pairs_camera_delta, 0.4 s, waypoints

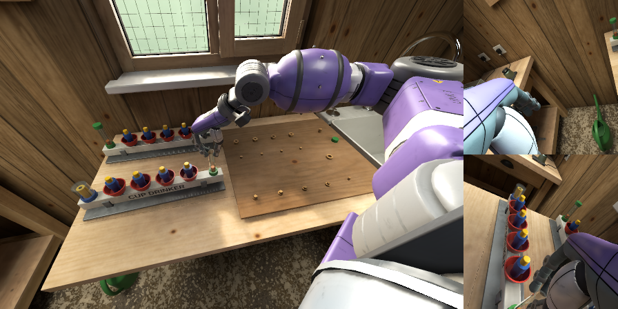R -65 -8 474, 0 72 69, -98 -15 16, 12, tips 14 29 126, 23 54 125, 6 58 124, -10 43 56. L -476 169 15, 0 72 70, 69 50 -52, 96, tips 15 12 123, 21 -106 124, 4 -106 125, -13 -107 122. Base. Head -44 44. Camera 472, 0 -72 -70

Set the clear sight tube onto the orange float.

R: position x=-1 y=-3 z=-5 rotation rx=+0.2 ry=+0.1 rz=-0.1 grip=-12 thumb thumb_x=+1 thumb_y=+18 thumb_z=-5 index index_x=+0 index_y=+1 index_z=+0 middle middle_x=+0 middle_y=-4 middle_z=-2 ring ring_x=+0 ring_y=+0 ring_z=+0 | L: position x=-1 y=+0 z=+0 | base forward=+0 left=+0 turn_left=+0.0 | head pan=+0.1 tilt=+0.0
